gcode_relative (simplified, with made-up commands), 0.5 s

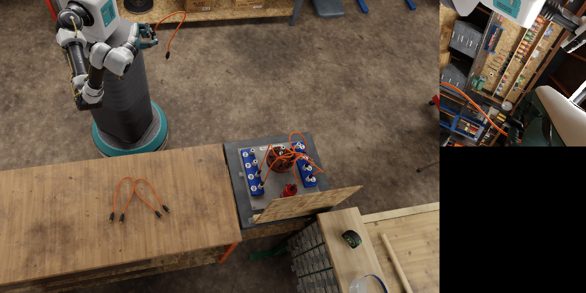R 420 -144 1447, 55 81 -19, -82 57 6, 2, tips 17 36 105, 18 61 107, 7 45 62, -10 43 56, -22 42 51. Base. Camera 958 -931 2387, -11 44 -89, 90 43 10

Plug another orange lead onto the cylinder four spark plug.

G91 G1 X-0.1 Y-0.1 Z0.0 A0.0 B0.0 C0.0 S0.0
M100 (base) 7.6 8.6 -0.5
